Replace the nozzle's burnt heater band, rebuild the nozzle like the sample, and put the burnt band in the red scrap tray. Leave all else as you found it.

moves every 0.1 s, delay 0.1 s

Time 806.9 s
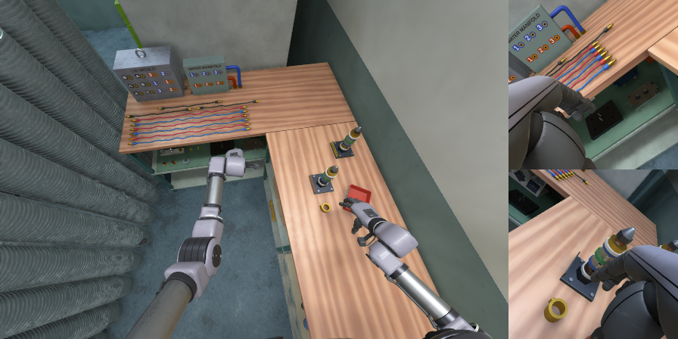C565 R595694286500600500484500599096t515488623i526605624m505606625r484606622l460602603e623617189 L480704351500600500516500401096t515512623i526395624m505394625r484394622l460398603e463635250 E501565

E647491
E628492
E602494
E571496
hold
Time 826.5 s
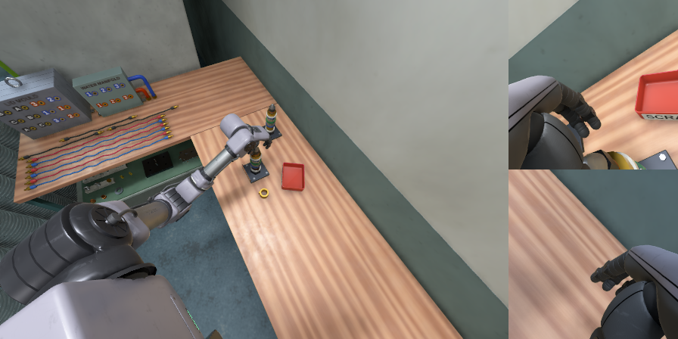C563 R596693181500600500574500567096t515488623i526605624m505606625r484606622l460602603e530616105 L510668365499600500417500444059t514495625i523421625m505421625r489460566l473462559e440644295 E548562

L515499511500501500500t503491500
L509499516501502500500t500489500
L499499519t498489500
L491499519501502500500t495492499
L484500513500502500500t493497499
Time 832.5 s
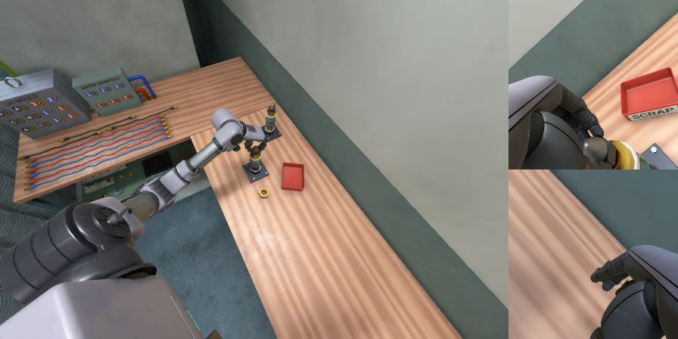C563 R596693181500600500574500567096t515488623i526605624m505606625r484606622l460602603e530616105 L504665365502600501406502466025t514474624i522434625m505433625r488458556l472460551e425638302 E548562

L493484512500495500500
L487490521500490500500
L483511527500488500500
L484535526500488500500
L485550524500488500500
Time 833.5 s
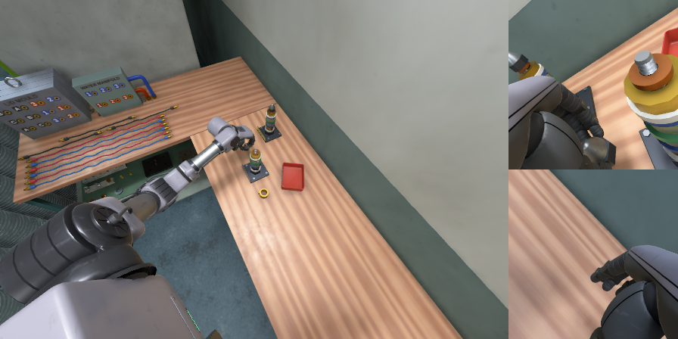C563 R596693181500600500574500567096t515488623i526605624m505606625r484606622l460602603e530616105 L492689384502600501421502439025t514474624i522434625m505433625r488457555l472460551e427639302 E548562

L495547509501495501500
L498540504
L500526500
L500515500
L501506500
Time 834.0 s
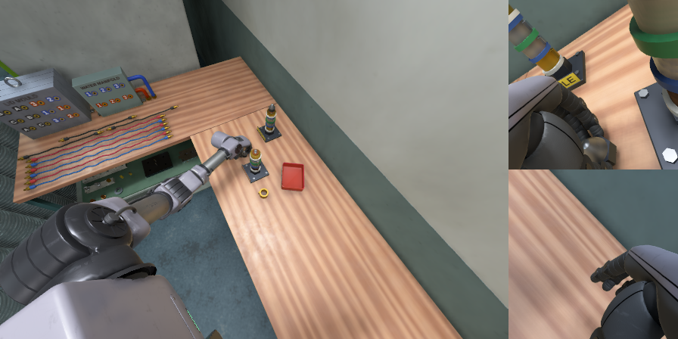C563 R596693181500600500574500567096t515488623i526605624m505606625r484606622l460602603e530616105 L489712388501600501426502433025t515474624i522434625m505434625r488457555l472460551e438640302 E548562

L501502500
hold
hold
L500500500t502485496i499508498m500507498
L500501500t500499500i500501500m500501500
Lt500501500i500499500m500499500
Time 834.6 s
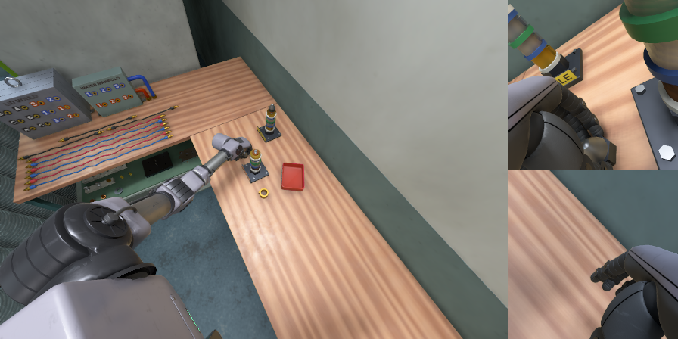C563 R596693181500600500574500567096t515488623i526605624m505606625r484606622l460602603e530616105 L490714388501600502426502433026t515475625i522433626m505433625r488457555l472460551e439640302 E548562

hold
Lt500500499i500499500m500499500
L500500500i500499500m500499500
L500494500t500504500i500495500m500495500
L500485500t500508500i501492500m500492500r500502505l500501504
L500472500t500510500i501490500m500490500r500501505l501503505
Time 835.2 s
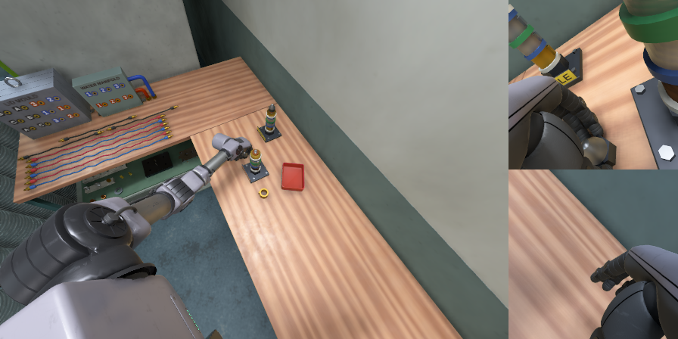C563 R596693181500600500574500567096t515488623i526605624m505606625r484606622l460602603e530616105 L490712388501600502426502433034t515478624i523429626m505429625r488457556l472460551e438640302 E548562

L501462498500502500500t500510500i501490500m500489500r500501505l501502506
L506455494500506500500i501493500r500501505l500501505
L511451489499511500500r500501505
L514451484499515500500r500501504l500500502
L516451482499517501500
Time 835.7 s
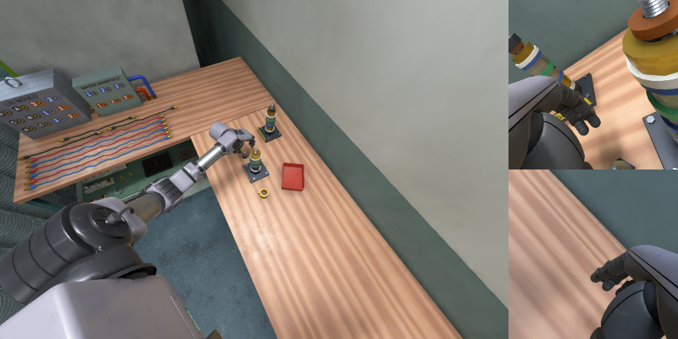C563 R596693181500600500574500567096t515488623i526605624m505606625r484606622l460602603e530616105 L493690385501600502419502442057t515490624i524417626m505417625r489459564l473462559e428638303 E548562

L517456478498516501500
L518463475498515501500
L518480470499510500500
L517495467
L512503472
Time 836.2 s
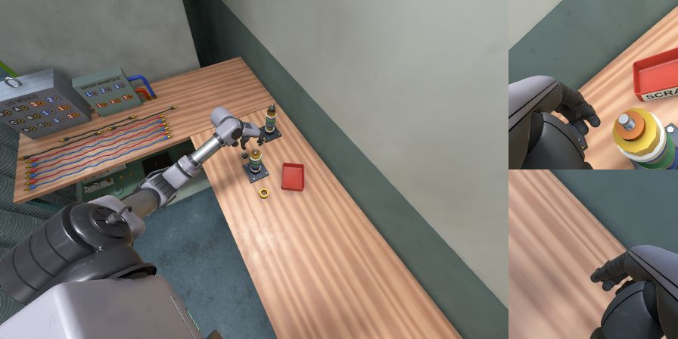C563 R596693181500600500574500567096t515488623i526605624m505606625r484606622l460602603e530616105 L501673372500600501408500462058t515490624i524417626m505417625r489460566l473462559e427639301 E548562

L507502481
L503500492
hold
hold
hold
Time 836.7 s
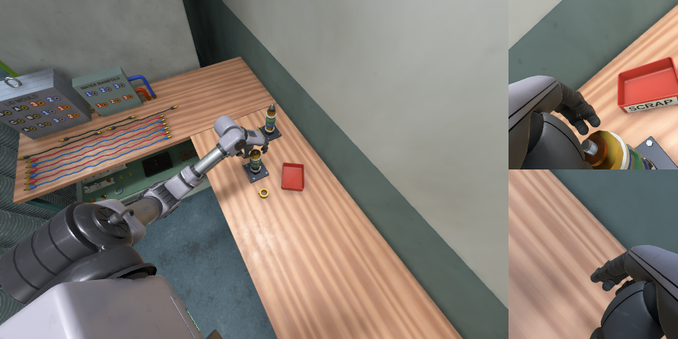C563 R596693181500600500574500567096t515488623i526605624m505606625r484606622l460602603e530616105 L504673365500600500407500462058t515490624i524417626m505417625r489460566l473462559e428641298 E548562

L500502501t500497500i500501500m500502500
Lt500494500i500505500m500505500
L501502500m500505500
Lt500495500i500505500m500505500
Lt500496500i500505500m500505500
Lt500501500i499506500m500505500
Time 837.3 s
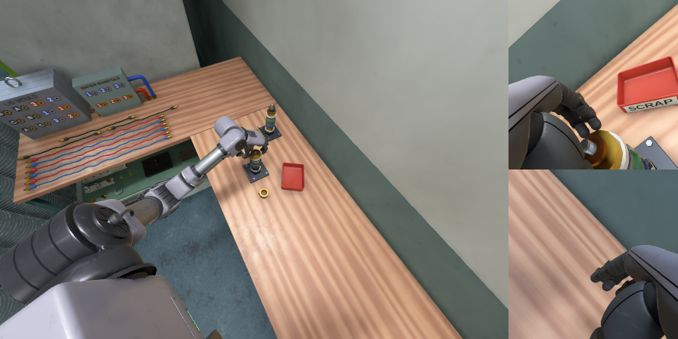C563 R596693181500600500574500567096t515488623i526605624m505606625r484606622l460602603e530616105 L504674365500600500407500462047t515485624i523423626m505422626r489460566l473462559e428641298 E548562

Li499506500m500505500
Li499506500m500505500
Li500502500m500505500
Lt500499500i500502500m500501500
Lt501481497i499510497m500508497r500500499l500500499
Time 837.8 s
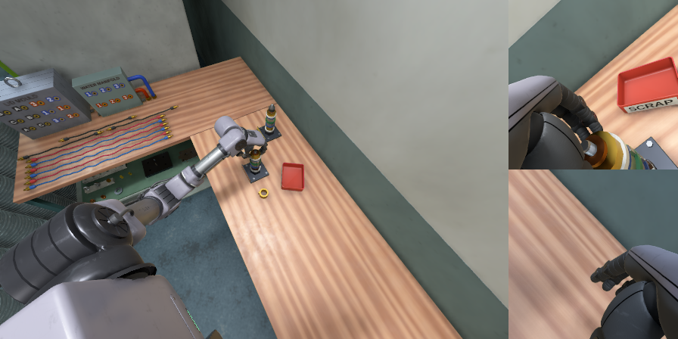C563 R596693181500600500574500567096t515488623i526605624m505606625r484606622l460602603e530616105 L504674365500600500407500462042t515486624i523429626m505429626r489460566l473462559e428641298 E548562

Lt503464491i499519495m500515494r500500497l500500497
Lm500516494
Lt504466490i498520494m500517493r500500497
L500500500500497500500m500517494r500500497l500500498
L500500500500478500500l500500498
L500500500500458500500t505464489i498521493m500518493r500500497l500500498
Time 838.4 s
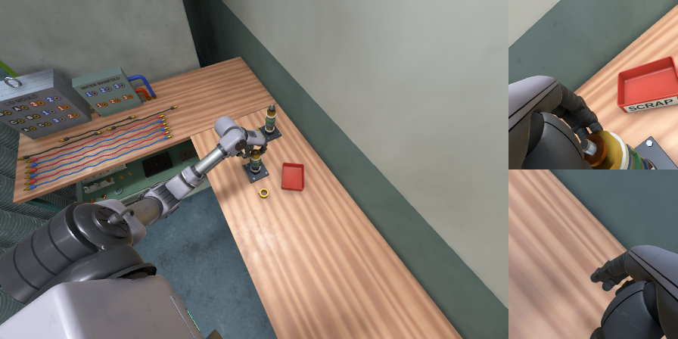C563 R596693181500600500574500567096t515488623i526605624m505606625r484606622l460602603e530616105 L504674365500600500408500461038t514483624i523430626m505430625r489460562l473462556e429641297 E548562

L500500500500447500500t505460486i498524492m500520492l500499498
L500500499500448500500t506456483i498526491m500522490r500499497l500499498
L500500499500467501500t507454482i498527491m500523490l500499498
Lr500499498l500499498
Li498527490r500499499
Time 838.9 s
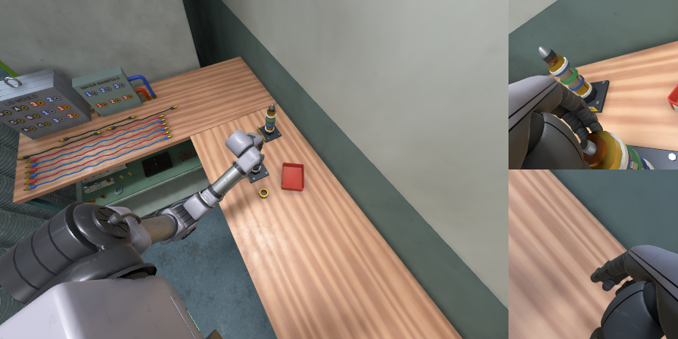C563 R596693181500600500574500567096t515488623i526605624m505606625r484606622l460602603e530616105 L504674365500600500462500407037t513482624i523430626m505430625r488459557l473461552e444649283 E548562

L500500499500500500500
hold
Lt505464489i498521494m500518493r500499499l500499500
L499501497500501500500t502487498i499507498m500506498r500500499
L501502496500502500500t500501500i500499500m500500501r500501500l500501500
L511503499499503500500m500500499r500501501l500501500
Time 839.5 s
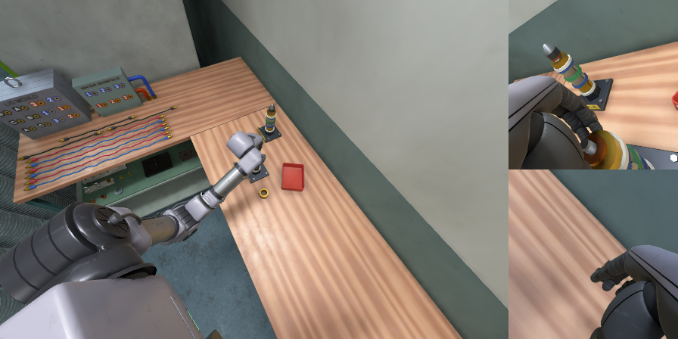C563 R596693181500600500574500567096t515488623i526605624m505606625r484606622l460602603e530616104 L504674365500600501462501408039t514482624i523428626m505428626r488458556l472460551e444649282 E548562

L523502505499503500500t500501500m500501500
L527501515500503500500t501499500i500499500m500500499
L520499524500503500500t500500499i500497500m500497500
L507498530500503500500t500499500i501493500m500494500r500501503l500501502
L497498531501503500500t498497500i501491500m500491500r500501505l500501505
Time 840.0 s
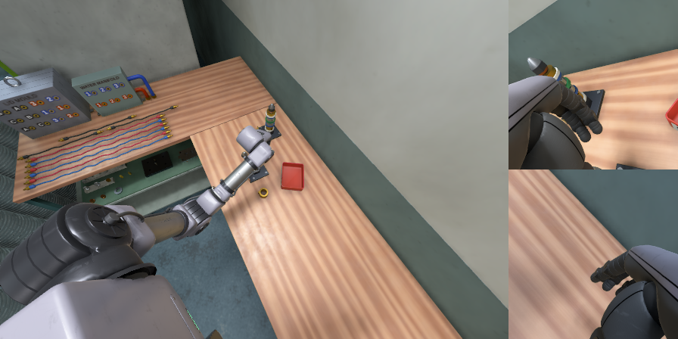C563 R596693181500600500574500567096t515488623i526605624m505606625r484606622l460602603e530616105 L514675371500600499457499409051t518493624i523426626m505426625r488458557l472461551e453647286 E548562

L486498526501504501500t494498500i501490500m500490500r500501506l500501506
L477499517501504501500t491501500i501493500m500492500r500501506l500501505
L474500502501504501500t492506500l500500503
L477502489500504500500t494508500l500500502
L484502479499504500500t496510500r500500501
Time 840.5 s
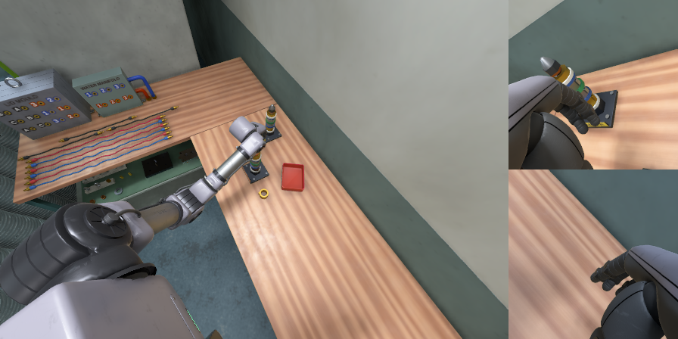C563 R596693181500600500574500567096t515488623i526605624m505606625r484606622l460602603e530616104 L505674378500600501452500412055t512485624i524415626m505415625r489460565l473462559e444644294 E548562

L493502475499503500500t500511500
L506501475500503500500t502509500
L516500480500503500500t505505500
L523500488499503500500t506502500
L526500498499503500500t507498500
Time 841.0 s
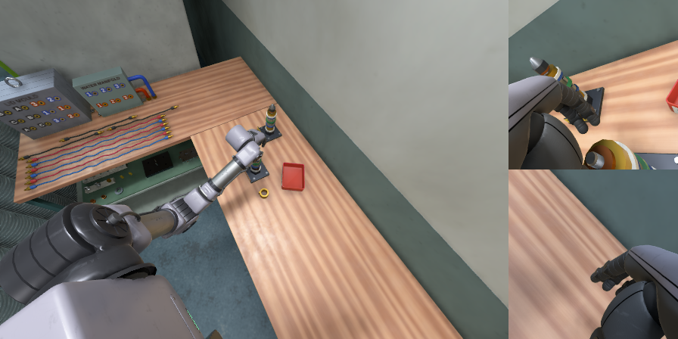C563 R596693181500600500574500567096t515488623i526605624m505606625r484606622l460602603e530616105 L508675368500600500447500415070t511500624i524415626m505415625r489460566l473462559e445647287 E548562

L523499510500502500500t506494500
L517498518501502499500t504492500
L506498524501503500500t501491500
L495498525500503500500t498492500
L484499520500503500500t494493500
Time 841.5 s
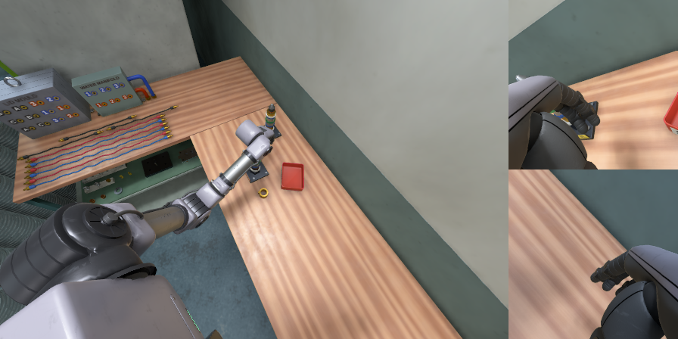C563 R596693181500600500574500567096t515488623i526605624m505606625r484606622l460602603e530616105 L515674376500600499444500417061t523491624i524415626m505415625r489460566l473462559e453644293 E548562

L477499512501504500500t492497500
L475501499500504501500t491502500
L477502488500504501500t493506501
L484502480500503500500t496510501
L493502475500503500500t500512501
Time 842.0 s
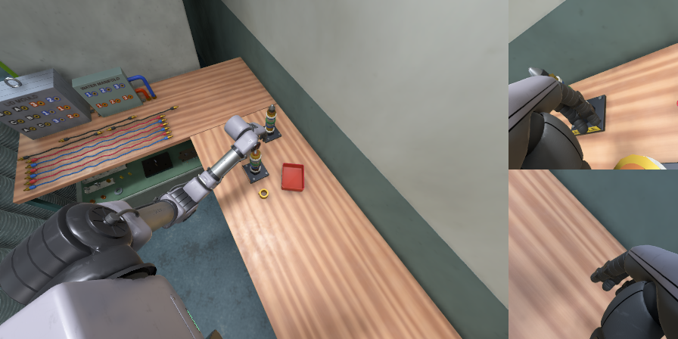C563 R596693181500600500574500567096t515488623i526605624m505606625r484606622l460602603e530616104 L504673375500600501439500420055t510485624i524415626m505415625r489460566l473462559e440644294 E548562

L506502474499503500500t503511500
L517501478499503500500t505507500
L524500489499503499500t507502500
L525499500500503499500t507497501
L522499511500502500500t506494501
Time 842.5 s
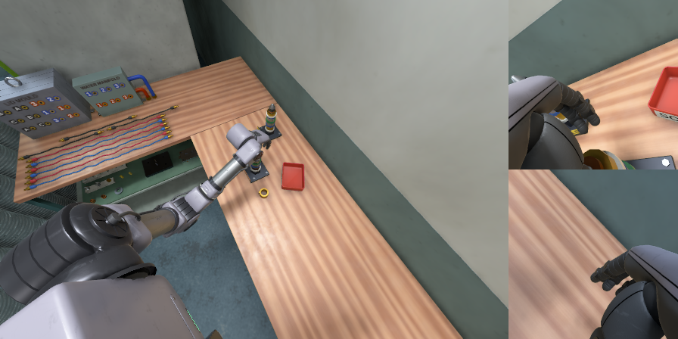C563 R596693181500600500574500567096t515488623i526605624m505606625r484606622l460602603e530616105 L512674367500600500435500424071t515501624i524415626m505415625r489460566l473462559e446646289 E548562

L517499519500503500500t503491501
L506498524501503500500t500489500
L494498524501503500500t497489500
L483499519501503500500t493493500
L476500512500504500500t491498500
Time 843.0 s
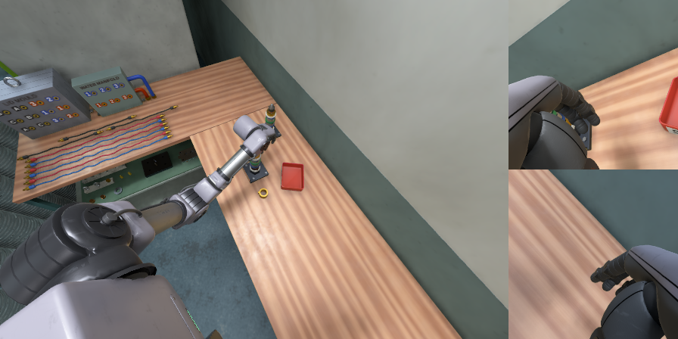C563 R593696178500600500574500567096t515488623i526605624m505606625r484606622l460602603e526619102 L513677374500600500432500427057t522487624i524415626m505415625r489460566l473462559e448647293 E548562

L474501499500504501500t492503500
L477502488500503501500t494507500
L486502479500503500500t497511500
L495502474499503500500t500512500
L506501475499503500500t504511500
